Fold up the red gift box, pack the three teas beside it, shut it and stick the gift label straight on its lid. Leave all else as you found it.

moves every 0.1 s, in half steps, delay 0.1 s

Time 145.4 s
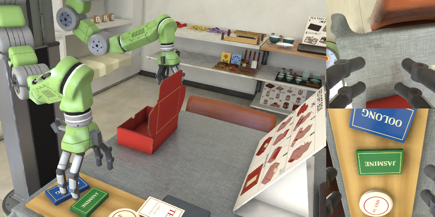C524 R456613388509600496545499589110t518437646i518563646m482563647r482437647e403574447 L510605541516598493581483444046t518534647i518472646m482471646r482528647e430570566

hold
hold
hold
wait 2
R499496503
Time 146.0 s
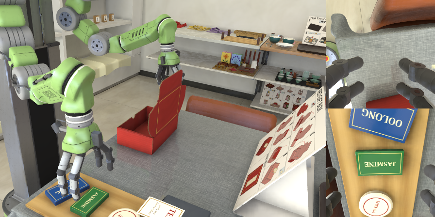C524 R456614389509600496545500589110t518437646i518563646m482563647r482437647e403575447 L510605541516598493581483444044t518530647i518470647m482470647r482530647e430570566

hold
hold
hold
R500528500504500507500e511510491 Le506508499
R501558497506500515500
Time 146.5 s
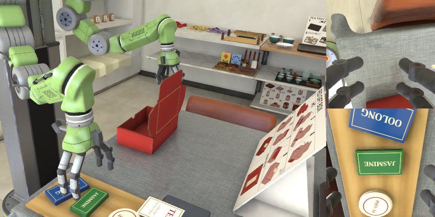C524 R456613389509600496545500589110t518437646i518563646m482563647r482437647e403575447 L510605541516598493581483444044t518530647i518470647m482470647r482530647e430570566

R501568497506502515500
R499558498502502508500 L500498500
R497548502
R497534504500500500500
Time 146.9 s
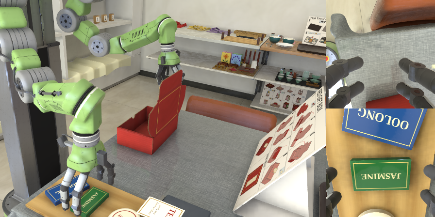C524 R456626388500600500546500589110t518437646i518563646m482563647r482437647e406577445 L510605541516598493581483444044t518530647i518470647m482470647r482530647e431571566

R499516503
hold
hold
hold
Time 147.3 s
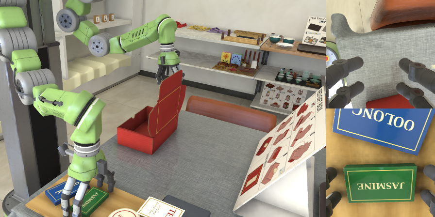C524 R456631388500600500546500589110t518437646i518563646m482563647r482437647e405578446 L510605541516598493581483444044t518530647i518470647m482470647r482530647e431571566

Rt500505500i500496500m500497500r500503500
Rt500507500i500494500m500495500r500505500
Rm500495500r500505500
Ri500494500m500495500r500505500
Ri500494500m500495500r500505500
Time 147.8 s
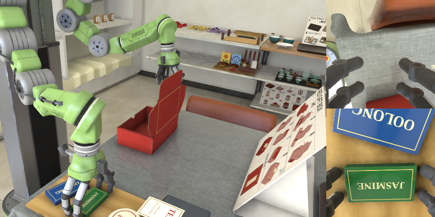C524 R456631388500600500546500589098t518444646i518558646m482558647r482442647e405578446 L510605541516598493581483444044t518530647i518470647m482470647r482530647e431571566

Ri500494500m500495500r500505500
Rt500502500i500494500m500495500r500505500
Rt500503500i500494500m500495500r500505500
Rt500504500i500494500m500495500r500505500
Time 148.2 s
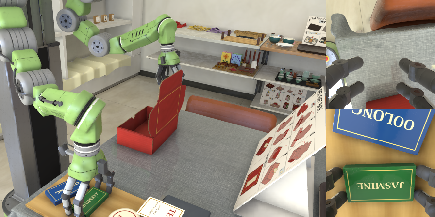C524 R456631388500600500546500589090t518445646i518551646m482552646r482447646e405578446 L510605541516598493581483444044t518530647i518470647m482470647r482530647e431571566

Rt500504500i500499500m500495500r500501500
Rt500502501i500495501r500505501
Rt500509501i500484500m500485500r500516500
Rt500516500i500473498m500475498r500527498
Rt500519499i500470496m500471497r500530497
Rm500472497
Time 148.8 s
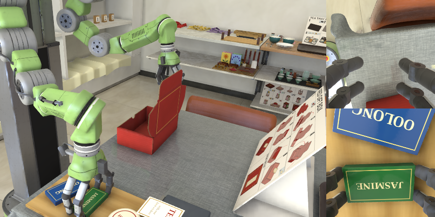C524 R456631388500600500546500589085t518448647i518549647m482549646r482448646e405578446 L510605541516598493581483444044t518530647i518470647m482470647r482530647e431571566

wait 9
R498496501
R498478501498500497500
R497454504495500491500
R498428508495500487500
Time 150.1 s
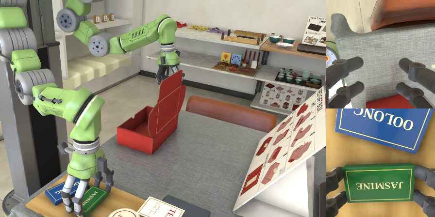C524 R456628388501600499545500589084t518448647i518548646m482549646r482449646e405578446 L510605541516598493581483444044t518530647i518470647m482470647r482530647e431571566

R499414519494500485500
R508422551492500486500
R516442585494498490500
R523466606497498495500
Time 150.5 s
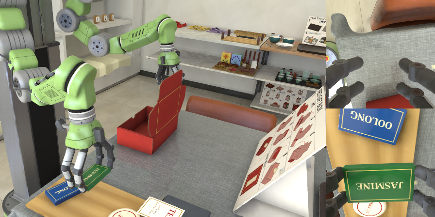C524 R457613395512599493545500589084t518448647i518548646m482549646r482449646e402578450 L510605541516598493581483444044t518530647i518470647m482470647r482530647e431571566

R525480614500498496500
R525490619501498497500
R527492618
R533494617
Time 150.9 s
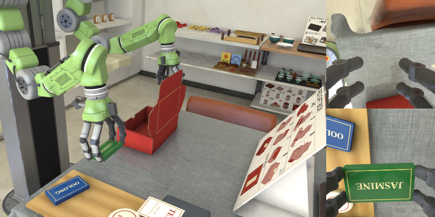C524 R463609419515599492544501590084t518448647i518548646m482549646r482449646e398581463 L510605541516598493581483444044t518530647i518470647m482470647r482530647e431571566

R541498614e501496538 Le502502499
R547504611e511496533
R552506609503498501500e522500527
R554508608504498503500e532500524
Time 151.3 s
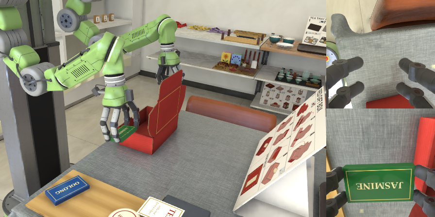C524 R470608439515599492544501590084t518448647i518548646m482549646r482449646e398581471 L510605541516598493581483444044t518530647i518470647m482470647r482530647e431572566

R554506608505500504500e537492525
R552504604505500504500
R549502599505500504500
R542502587
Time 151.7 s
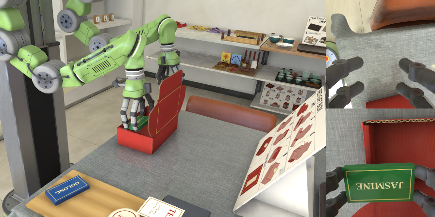C524 R483610464511599494544500590084t518448647i518548646m482549646r482449646e405580477 L510606541516598493581483444044t518530647i518470647m482470647r482530647e431572566

R536502576502500503500
R530502561
R522500547504500503500
R510500526
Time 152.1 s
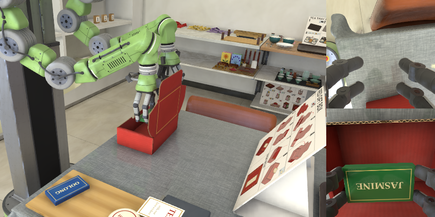C524 R490611479508600495544501590084t518448647i518548646m482549646r482449646e413578482 L510606541516598493581483444044t518530647i518470647m482470647r482530647e431572566

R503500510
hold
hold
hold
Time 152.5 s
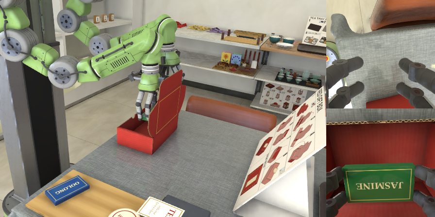C524 R491611481508600496544500590084t518448647i518548646m482549646r482449646e415578483 L510606541516598493581483444044t518530647i518470647m482470647r482530647e431572566

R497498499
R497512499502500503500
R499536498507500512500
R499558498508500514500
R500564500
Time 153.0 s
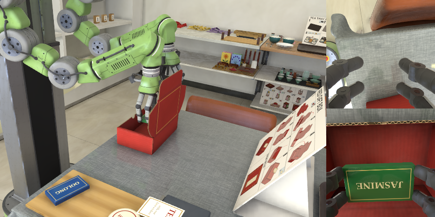C524 R491615481504600498544500590084t518448647i518548646m482549646r482449646e416578482 L510605541516598493581483444044t518530647i518470647m482470647r482530647e431572566

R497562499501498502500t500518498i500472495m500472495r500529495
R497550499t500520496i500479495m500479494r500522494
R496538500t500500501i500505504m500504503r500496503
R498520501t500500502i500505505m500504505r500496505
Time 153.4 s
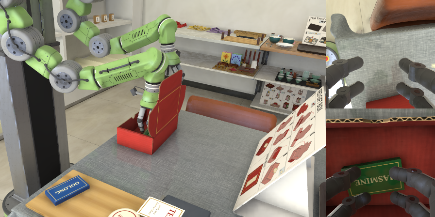C524 R491626481499600500543500590034t518468645i518519642m482520643r482479643e416582482 L510606541516598493581483444044t518530647i518470647m482470647r482530647e431572566

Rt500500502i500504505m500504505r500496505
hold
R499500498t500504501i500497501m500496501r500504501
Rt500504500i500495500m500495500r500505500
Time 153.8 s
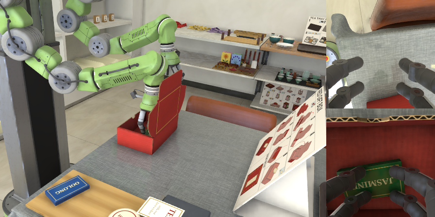C524 R492629481501600500543500590028t518475646i518519646m482519647r482479647e416582482 L510605541516598492581482444044t518530647i518470647m482470647r482530647e431572566

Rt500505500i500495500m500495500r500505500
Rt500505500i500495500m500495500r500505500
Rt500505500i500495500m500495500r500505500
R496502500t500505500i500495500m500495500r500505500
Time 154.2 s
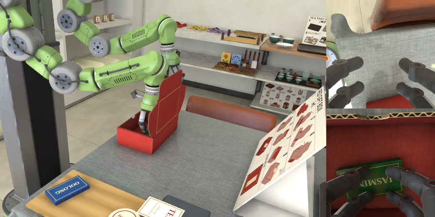C524 R492629481500600500543500590017t518481646i518514647m482514647r482484647e416582482 L510606541516598493581483444044t518530647i518470647m482470647r482530647e431572566

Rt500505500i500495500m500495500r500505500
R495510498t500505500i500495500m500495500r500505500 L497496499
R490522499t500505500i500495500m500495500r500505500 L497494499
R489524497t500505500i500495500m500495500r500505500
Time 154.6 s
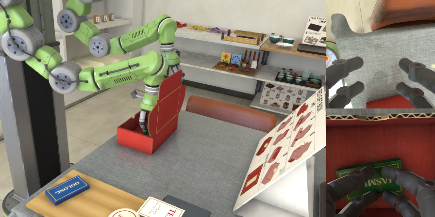C524 R492629481501600500543500590006t518486646i518509647m482509647r482490647e416582482 L510605541516598493581483444044t518530647i518470647m482470647r482530647e431572566

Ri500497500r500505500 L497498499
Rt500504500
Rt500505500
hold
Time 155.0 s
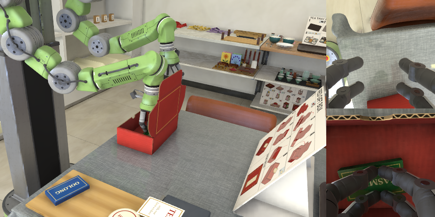C524 R492629481501600500543500590000t518491646i518505646m482506647r482493647e416582482 L510605541516598492581482444044t518530647i518470647m482470647r482530647e431572566

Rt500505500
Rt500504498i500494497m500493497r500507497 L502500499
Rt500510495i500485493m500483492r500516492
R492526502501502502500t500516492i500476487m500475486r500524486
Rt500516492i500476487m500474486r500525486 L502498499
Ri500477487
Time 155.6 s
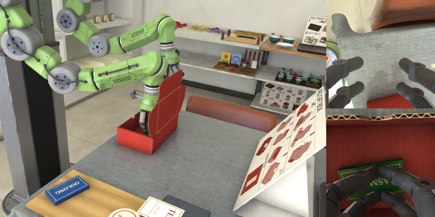C524 R492629481501600500543500590000t518493646i518504646m482505646r482495646e416583482 L510605541516598493581482444044t518530647i518470647m482470647r482530647e431572566

hold
Rt500513494i500480489m500479489r500521489
Rt500492501i500504500m500502499r500498499
Rt500464504i500539504m500537504r500463504
Rt500448502i500550503m500550502r500449502
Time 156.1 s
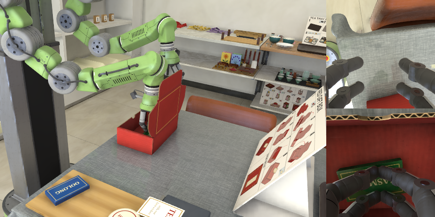C524 R492629481501600500544499590000t518492645i518504645m482506645r482494645e416583482 L510605541516598493581482444044t518530647i518470647m482470647r482530647e431572566

Rt500447500i500559500m500557500r500444500
R486528496500500504500t500456494i500552493m500549493r500451494
Ri500525495m500524495r500455492
Rt500499500i500503499m500503499r500457492
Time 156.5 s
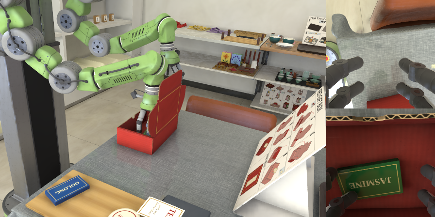C524 R492629482501600499544501590115t519433644i518565645m482564645r482453646e416583482 L510605542516598492581482444044t518530647i518470647m482470647r482530647e431572566

Rt500509503i500492502m500493502r500469492
Rt500510503i500492502r500505502
Rm500495501r500519506
Rt500503501r500521507
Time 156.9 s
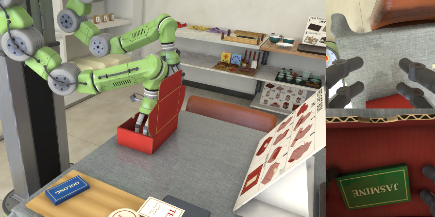C524 R491632481499600500544500590108t519438646i518562646m482562646r482419639e415584482 L510605541516598493581483444044t518530647i518470647m482470647r482530647e431572566

R498488501499500498500
R500466500497500495500t500501500
R498440501497500490500
R496416500495500487500
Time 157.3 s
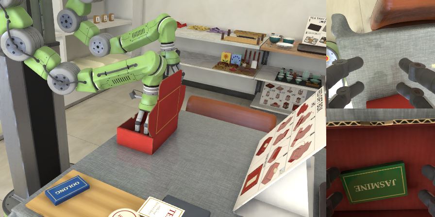C524 R491628481502600499544500590103t519441647i518560646m482560646r482439646e415583482 L510605541516598493581483444044t518530647i518470647m482470647r482530647e431572566

R488408486492494486500
R469420458491482489500
R452446431493470495500
R442476409493462499500
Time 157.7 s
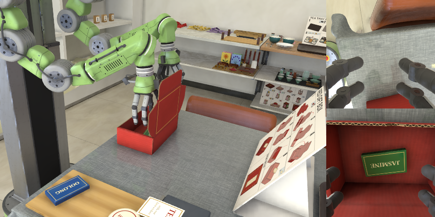C524 R487611476512599495536501593104t519441646i518560646m482559646r482440646e411581481 L510605541516598492581483444044t518530647i518470647m482470647r482530647e431572566

R436496398493456504500
R433504398493456504500
R433506398493456504500
R433506398493456504500
